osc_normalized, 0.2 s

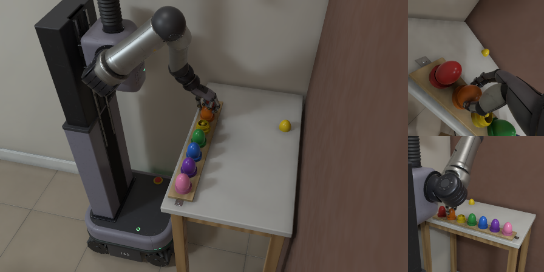R 348 37 875, 1 0 -100, 100 -1 1, 33, tips 11 17 104, 21 62 105, 6 64 105, -8 37 46. Base. Camera 583 -1024 1796, -16 70 -70, 97 23 0

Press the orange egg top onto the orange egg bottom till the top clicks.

[-0.004, 0.001, -0.002, 0.002, -0.007, 0.002, 0.55, 0.000, 0.000, 0.000, 0.000, 0.000, 0.000, 0.000, 0.000, 0.000, 0.000, 0.000, 0.000, 0.000, 0.000, 0.000]
